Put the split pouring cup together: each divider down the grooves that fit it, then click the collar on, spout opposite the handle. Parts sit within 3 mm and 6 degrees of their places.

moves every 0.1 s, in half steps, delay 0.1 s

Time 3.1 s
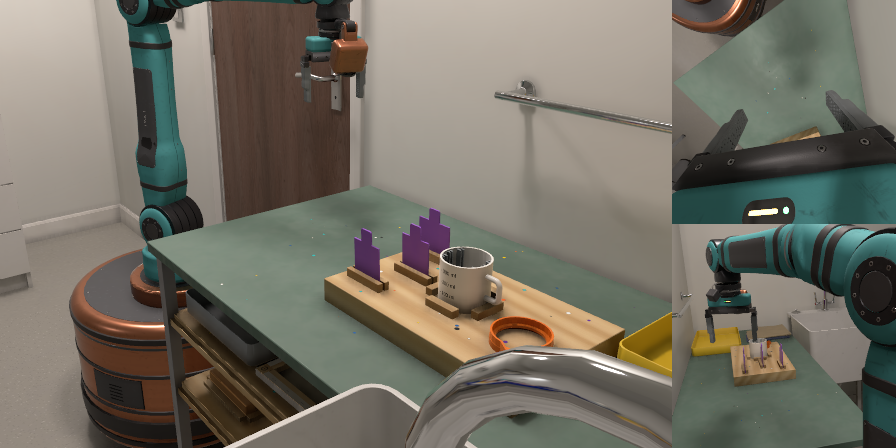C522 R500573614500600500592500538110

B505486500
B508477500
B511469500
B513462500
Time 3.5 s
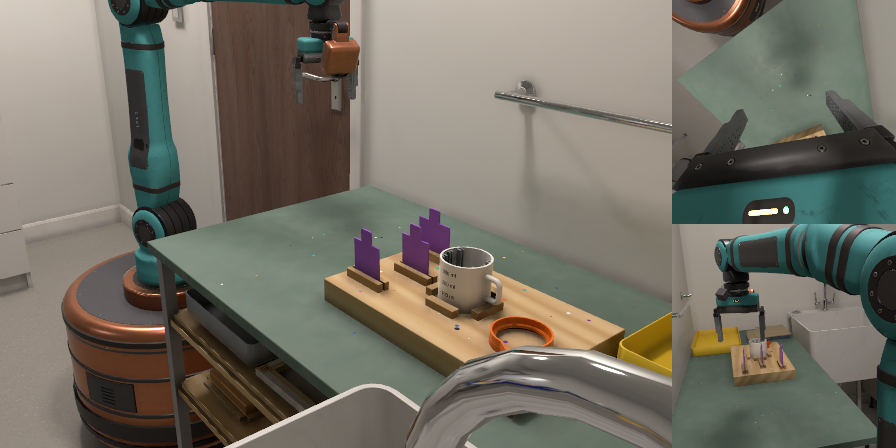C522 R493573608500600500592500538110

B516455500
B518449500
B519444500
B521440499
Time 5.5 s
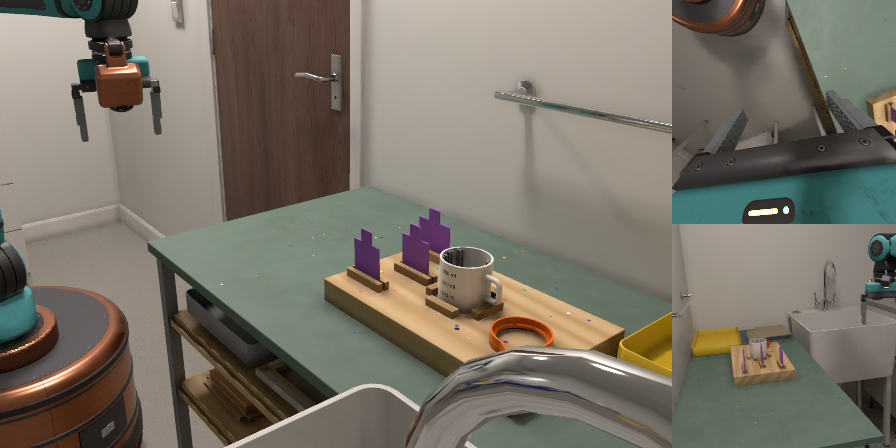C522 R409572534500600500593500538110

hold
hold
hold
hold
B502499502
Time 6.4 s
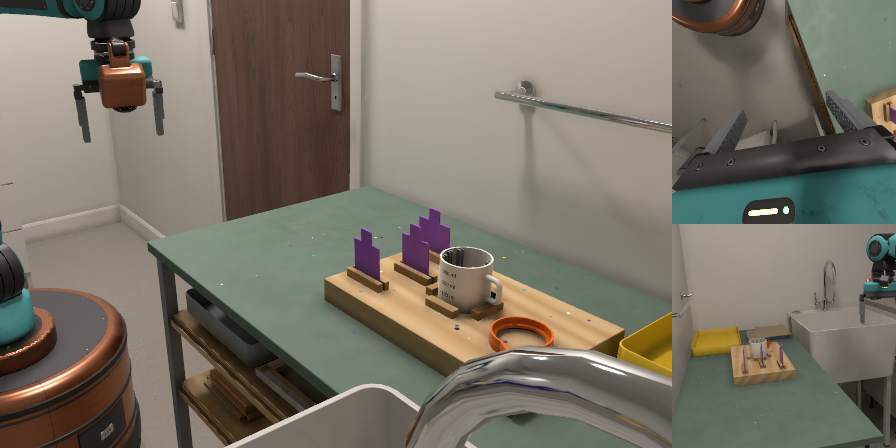C522 R412573532500600500591500540110

B535489524
B541487528
B547485533
B552484536
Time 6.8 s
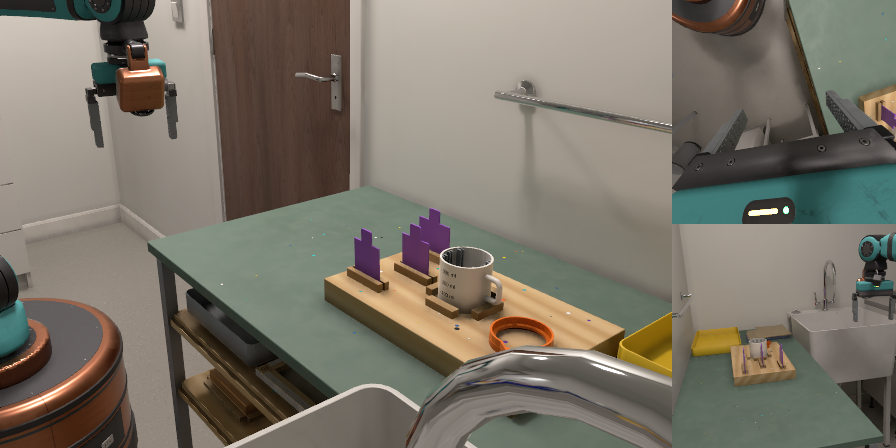C522 R421573525500600500588500548110

B556483539
B560482542
B564481545
B567480546
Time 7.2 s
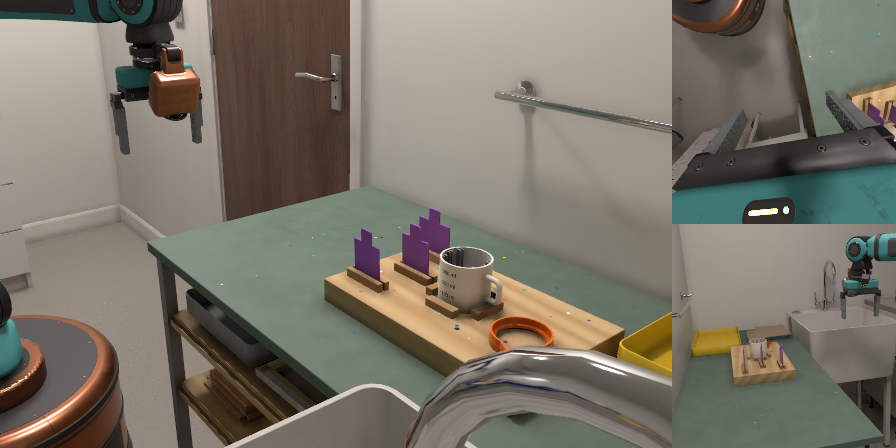C522 R435572515500600500581500558110

B569480547
B570479548
B570479549
B570479548
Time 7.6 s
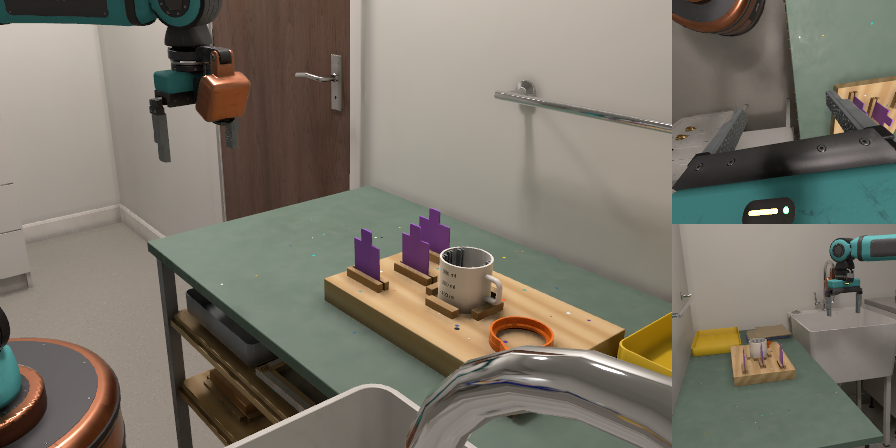C522 R452573506500600500572500569110

B569480547
B567480547
B564481545
B561482543
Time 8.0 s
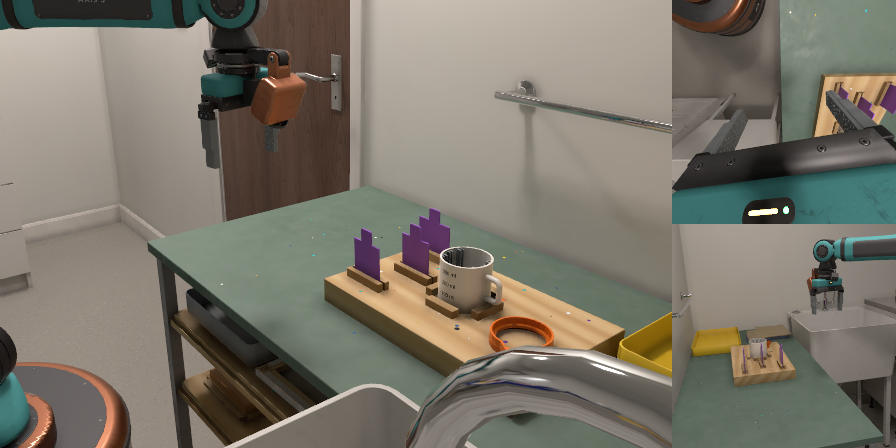C522 R471573500500600500562500579110

B558483540
B554483537
B549485534
B543487530
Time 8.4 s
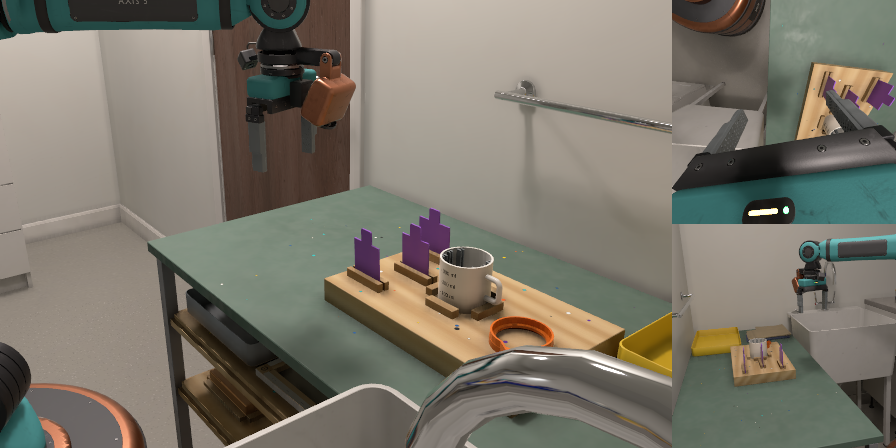C522 R486573497500600500552500585110

B537488526
B530490521
B524492517
B517494512
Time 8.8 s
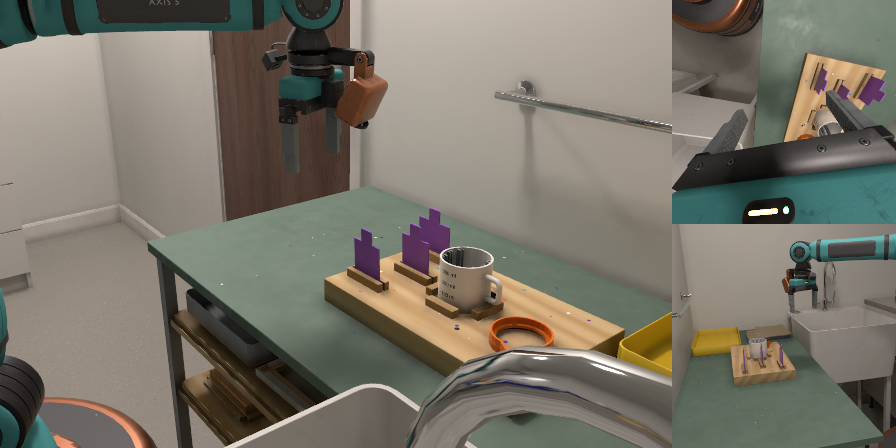C522 R495572496500600500547500588110

B510497507
hold
hold
hold
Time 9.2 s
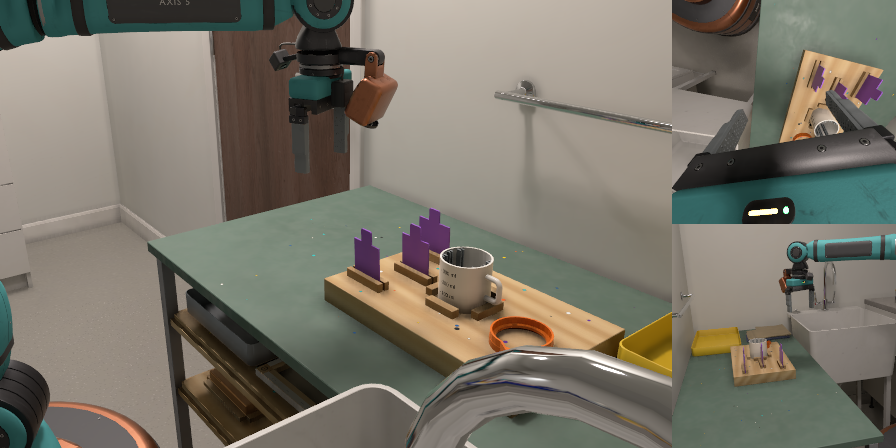C522 R497572497500600500545500589110

hold
R508512507500504500494
R517526516500508500460
R532550531500524500500
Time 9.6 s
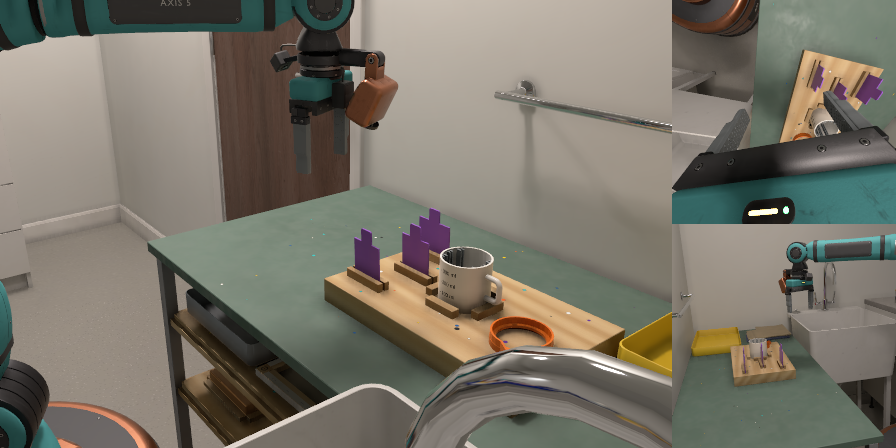C522 R499576498500600500549500587072

R544568540500538500460
R552580548500550500461
R555582552502552499473
R550574547500544497500
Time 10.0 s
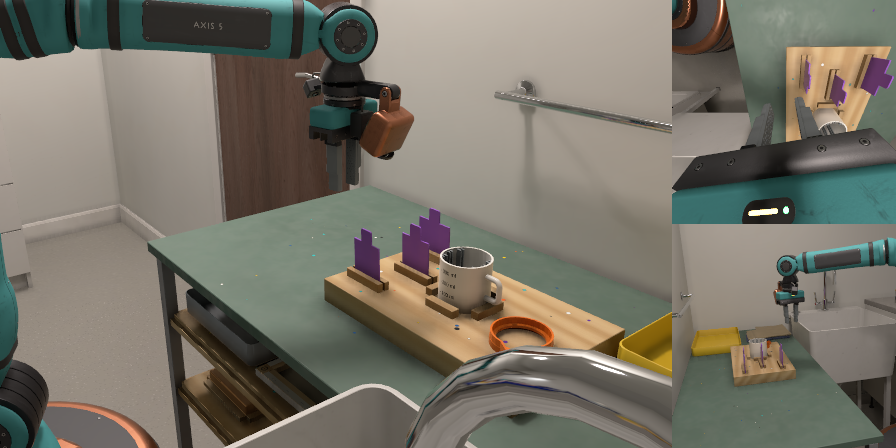C522 R509591508499600500573500568022

R541562538500530497500
R529546528
R519530518500506500500
R511514509
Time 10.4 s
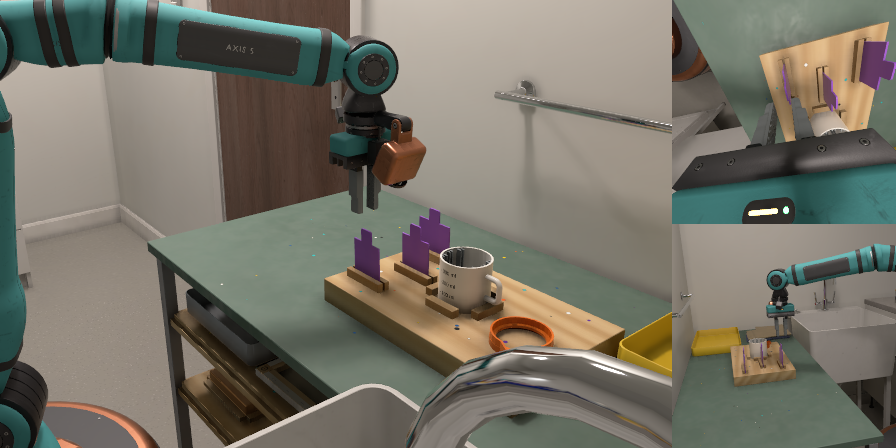C522 R515600513500600500580500561022

R503504502
hold
hold
hold
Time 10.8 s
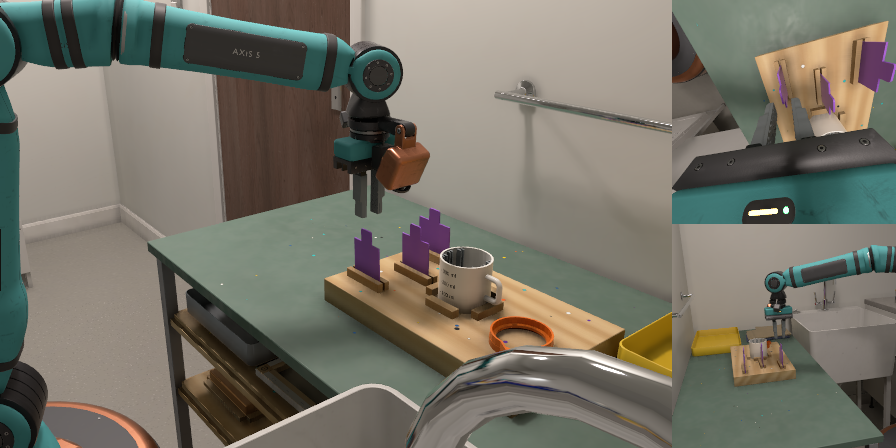C522 R515600513500600500580500561022

hold
hold
R496496499
R496494499
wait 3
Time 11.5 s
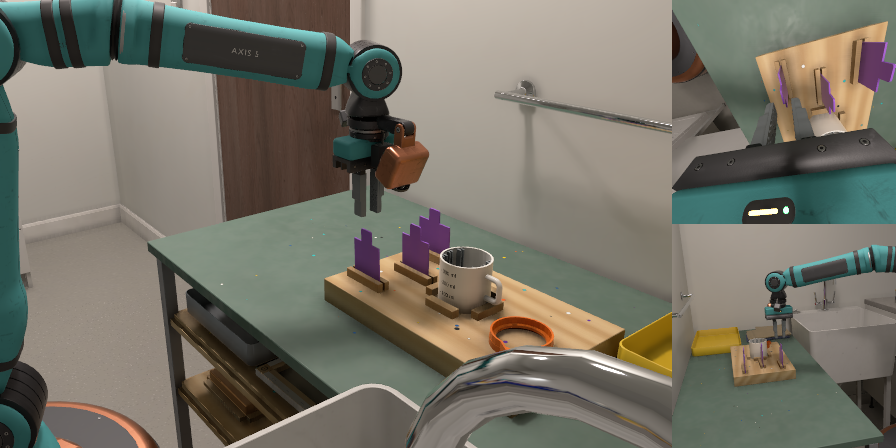C522 R515600513500600500580500561022

R496512499
R497528500
R497544500
R500548500501498498500
R497544498
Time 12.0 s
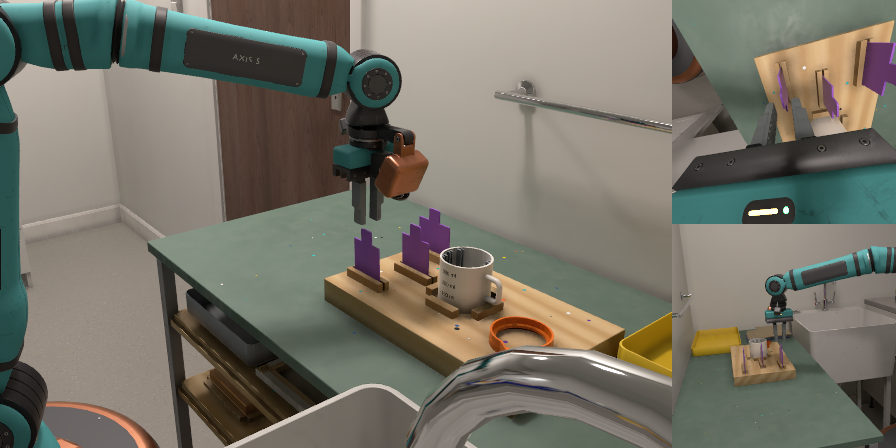C522 R515606513500600500580500561022

R498532499
R496518499500500500500
hold
hold
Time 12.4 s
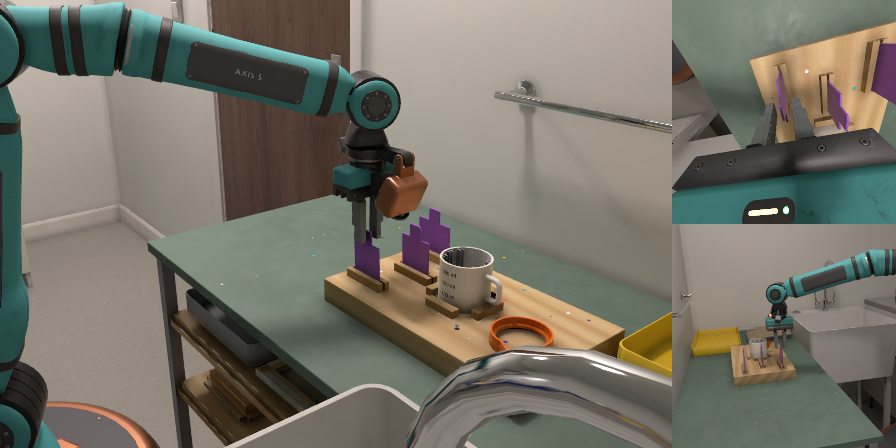C522 R515612513500600500579500561022

R498496499500500500478
hold
hold
hold
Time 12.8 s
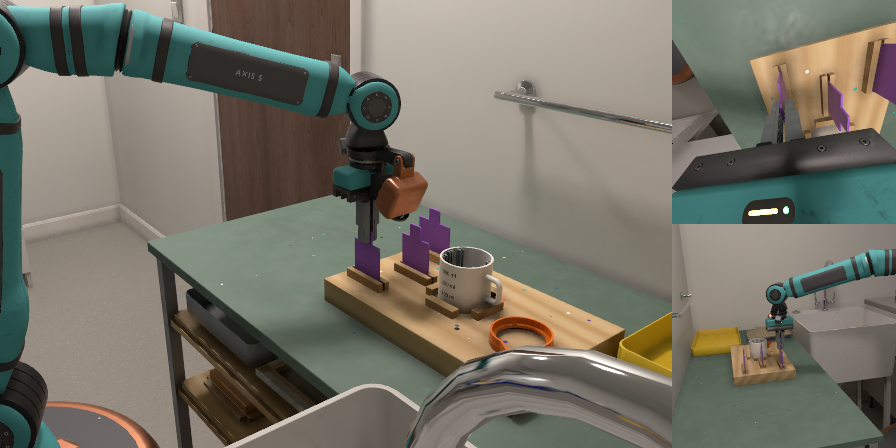C522 R515612513500600500579500561002

R497494500
R497476500
R497454500
R498422499
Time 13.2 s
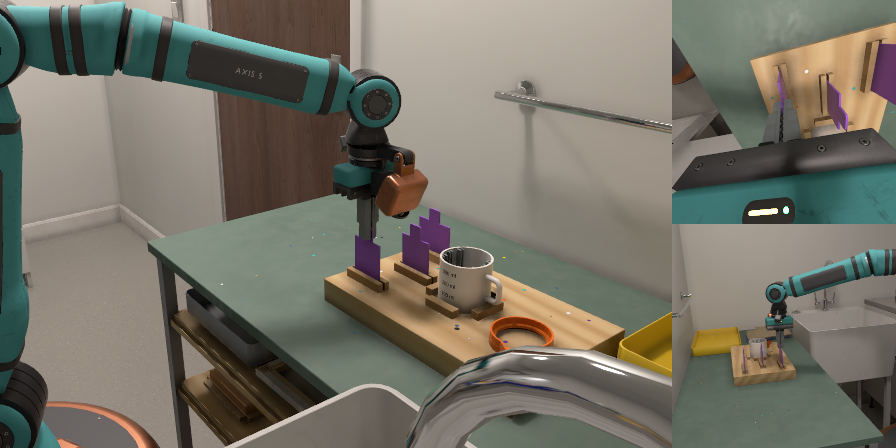C522 R515608513500600500579500561002

R504402495
R518398486
R540414475
R567442459
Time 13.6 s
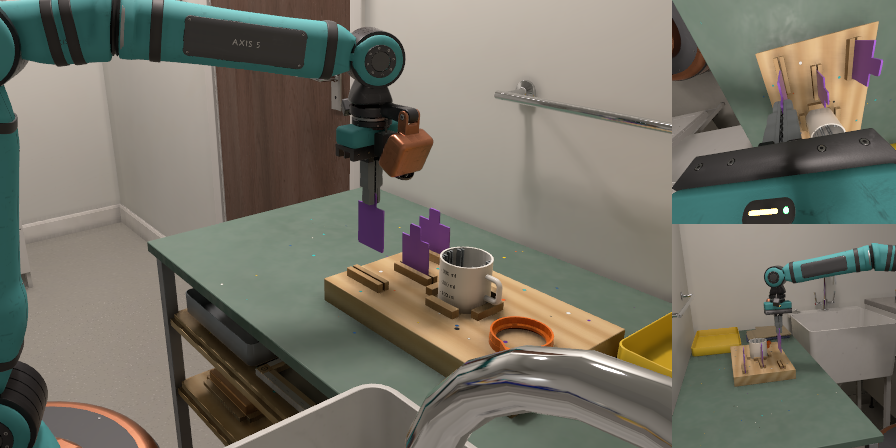C522 R518591511500600500579500561002

R590468446
R602488437500502500500
R602496437
R591500444
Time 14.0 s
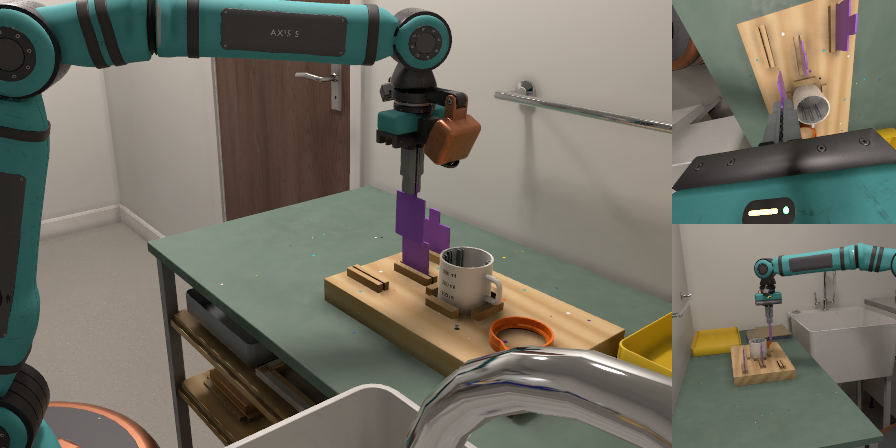C522 R539587499499600500580500561002

R579502452
R557506465
R539508475
R518506486
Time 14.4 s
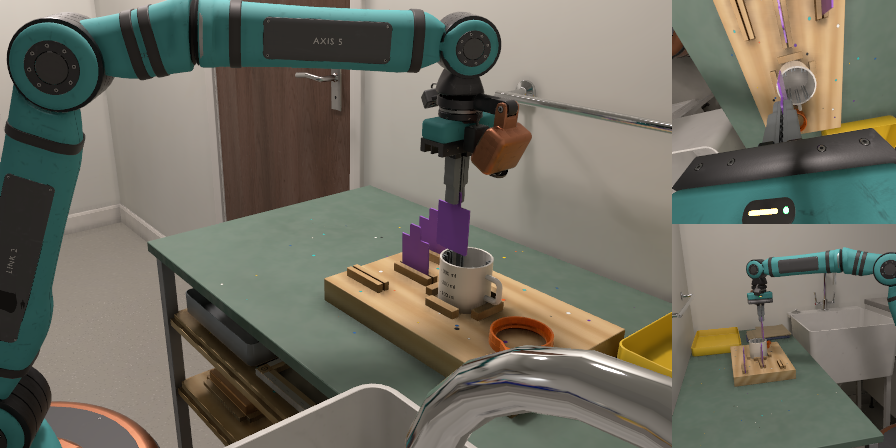C522 R549589493499600500580500560002

hold
hold
hold
R497504500500500500506
R497510500500498500500
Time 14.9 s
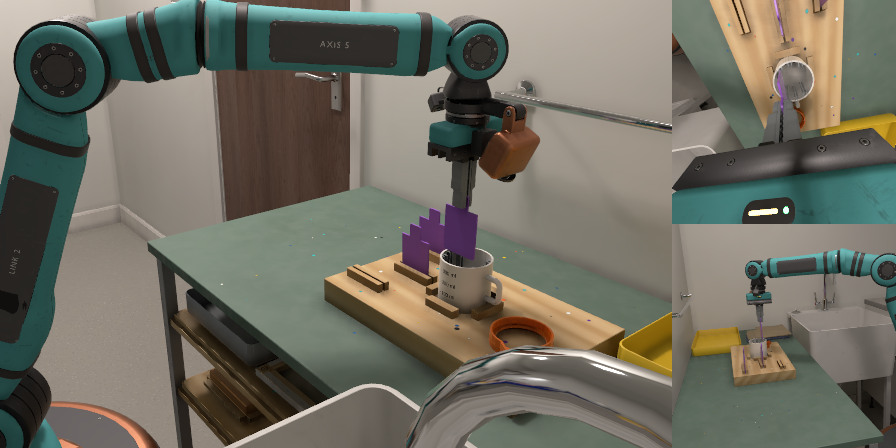C522 R550589492500600500580500561002

R497516500
R497520500
R497526500
R498532499
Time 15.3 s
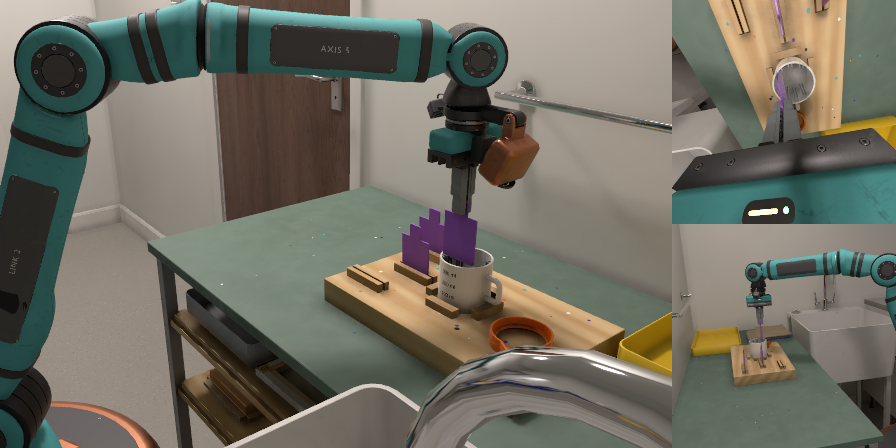C522 R550593493500600500579500561002

R497544498
R497554498
R497560500
R497556500
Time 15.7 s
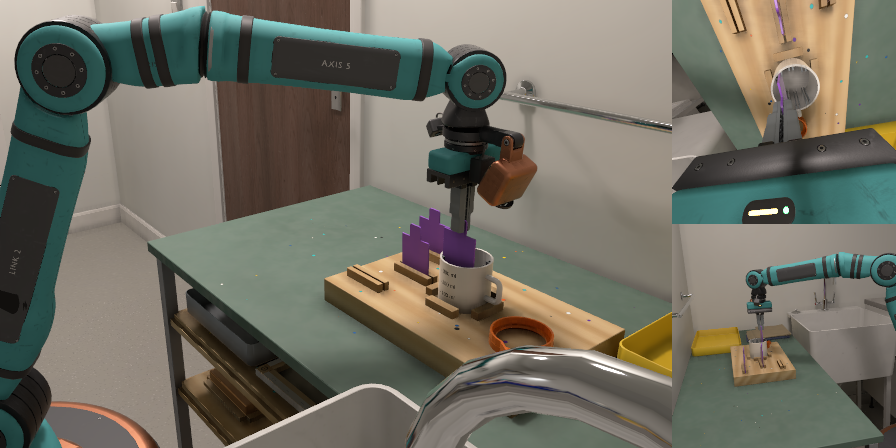C522 R550602492500600500579500561002

R497542500
R497528498
R498514499
R498506499
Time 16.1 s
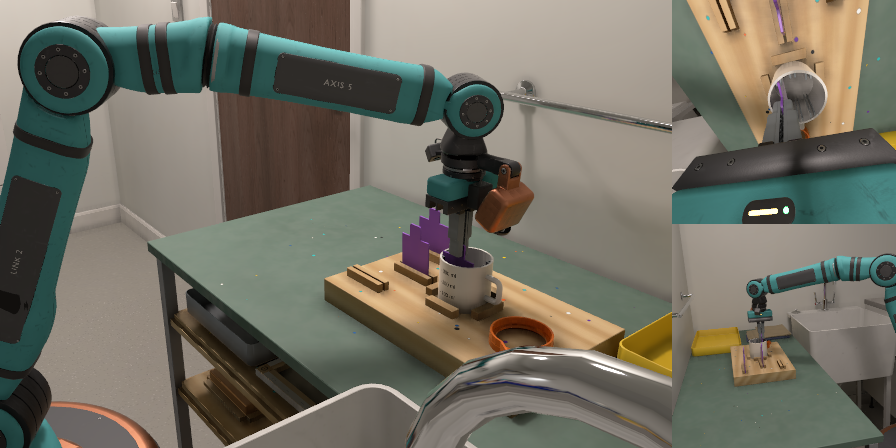C522 R550610492500600500579500561002

hold
hold
R497498500500500500510
hold
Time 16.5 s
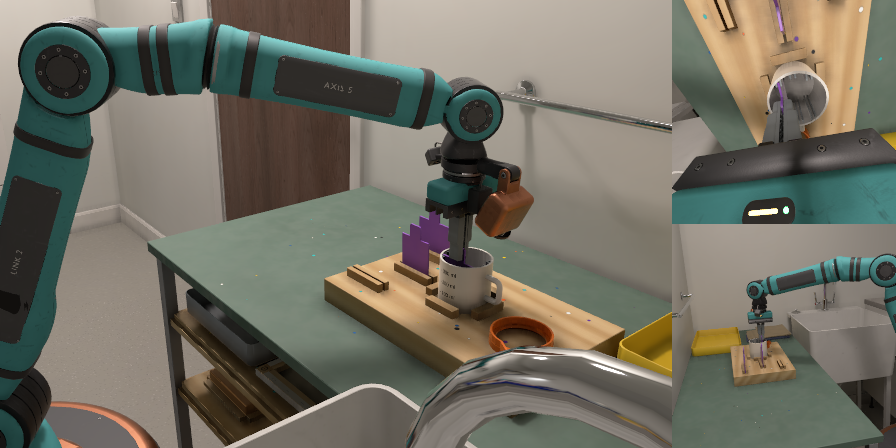C522 R550611492500600500579500561006

hold
hold
R496486499
R496468502
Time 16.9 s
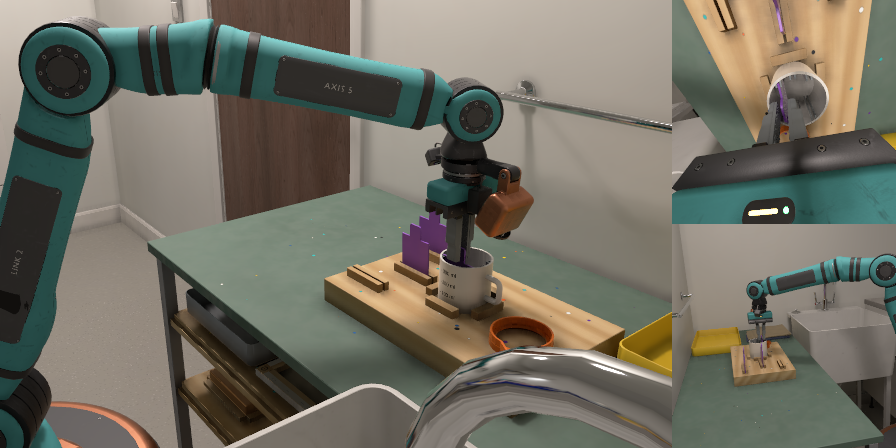C522 R550611493500600500579500561012

R490456513
R480458533
R465470559500500500510
R454484583
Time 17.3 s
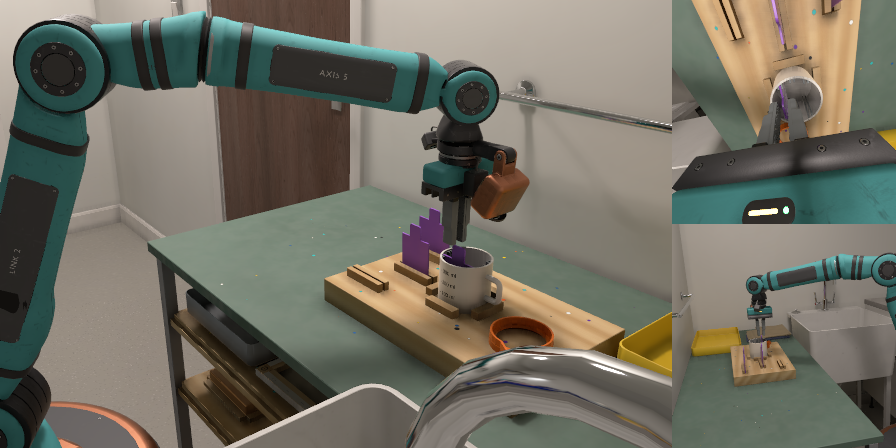C522 R547604498500600500579500561022

R449492592
R451496586
R460498568
R469496550
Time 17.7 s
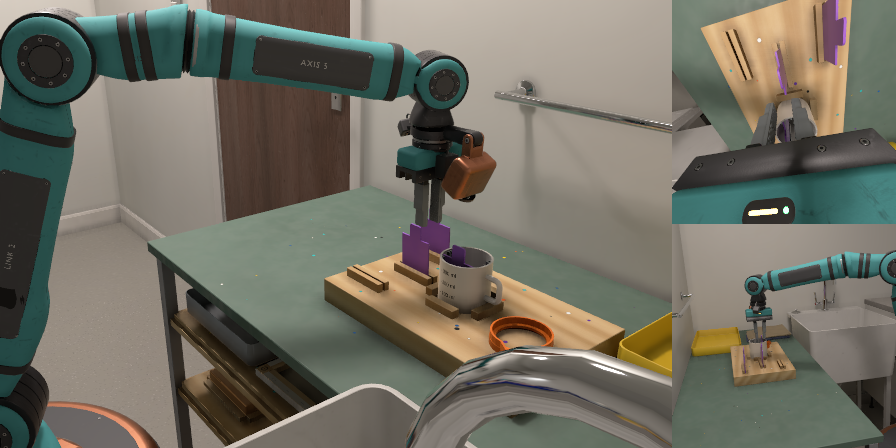C522 R538603514500600499579500561022

R480496530
R489498514
hold
hold
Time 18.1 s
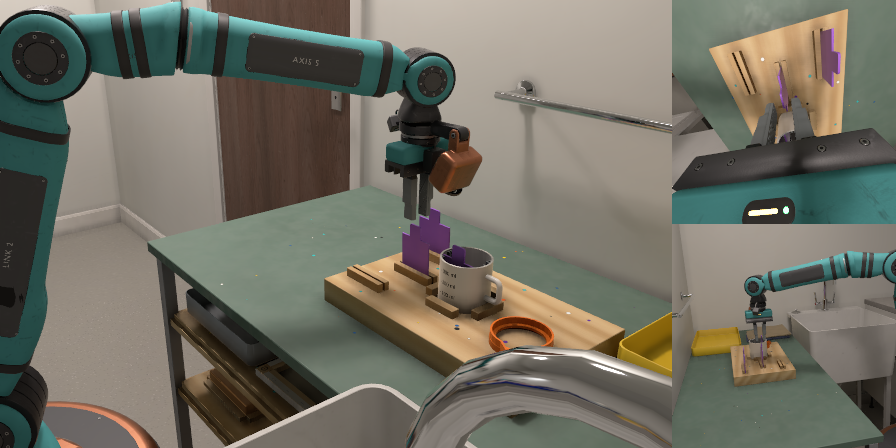C522 R536603518500600500579500561022

hold
R497514500
R497532500
R499542502
R500536500
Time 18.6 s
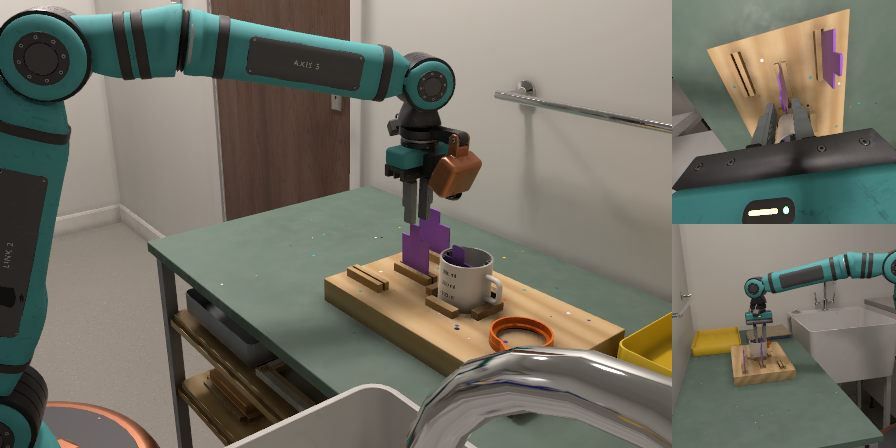C522 R536607518500600500579500561022

R498522499
hold
hold
R497496500501500498478
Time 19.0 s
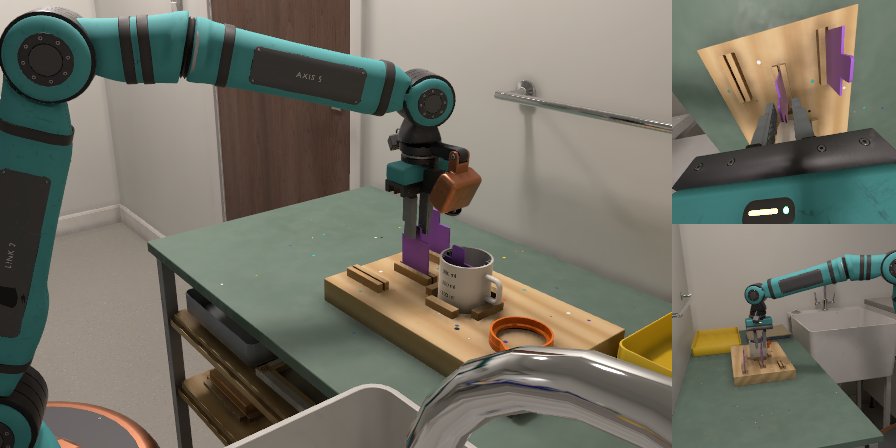C522 R536612518500600500579500561022

hold
hold
hold
R497494498
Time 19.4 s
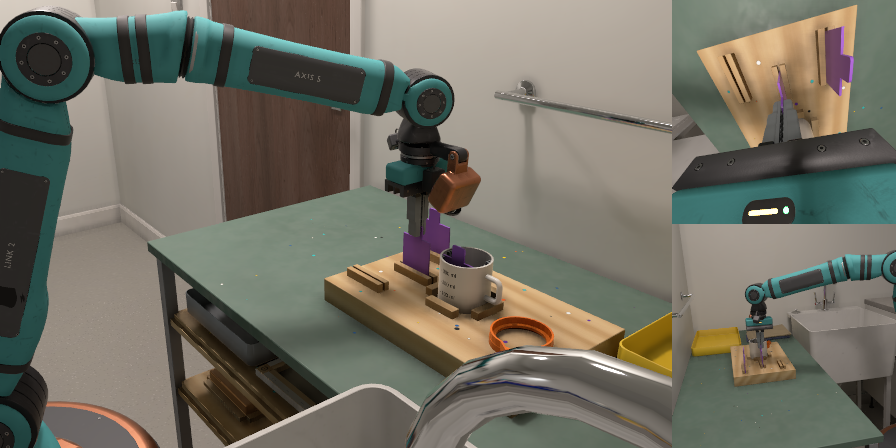C522 R536612518500600500579500561002

R497478498
R498454499
R498422499
R504400495
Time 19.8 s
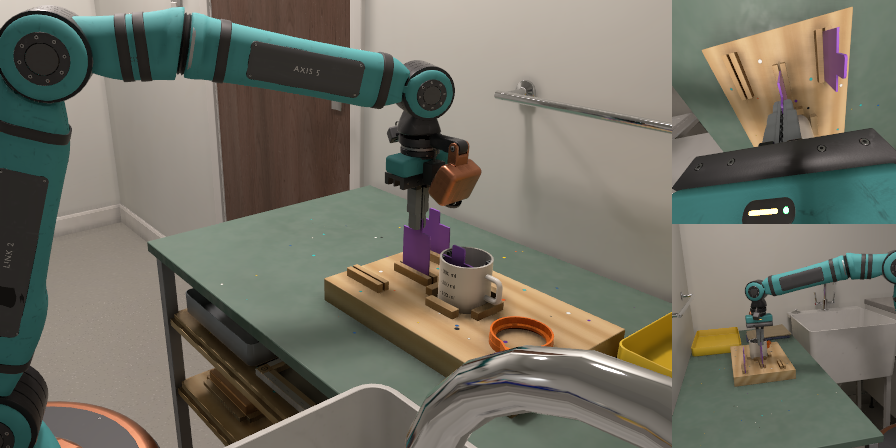C522 R536602518500600500579500561002

R516398482
R534412466
R557442446
R572468429
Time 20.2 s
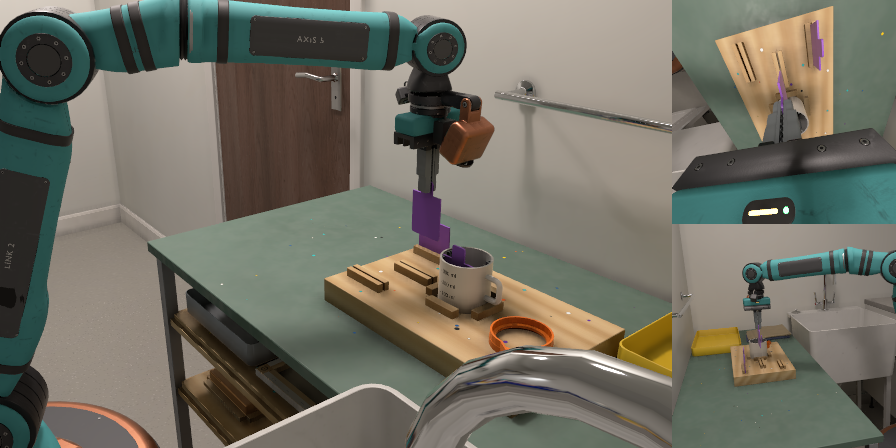C522 R542588513500600501579500561002

R575490426
R567500433
R549504452
R533506467
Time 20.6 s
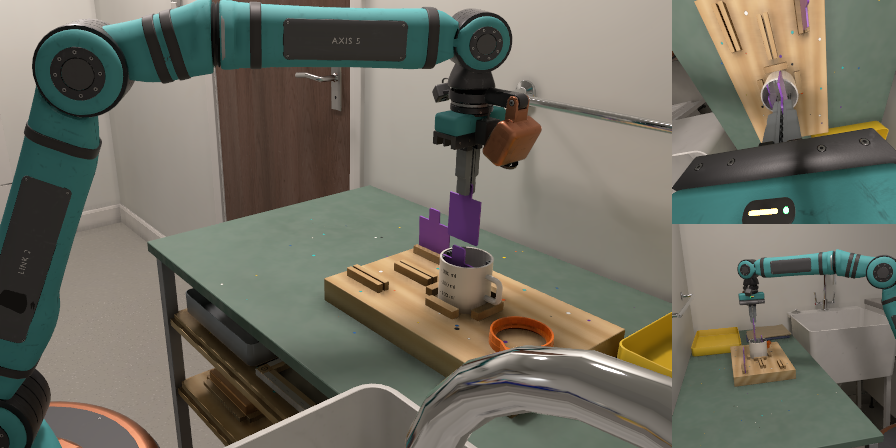C522 R555588501500600501579500561002

R516504482
hold
hold
hold
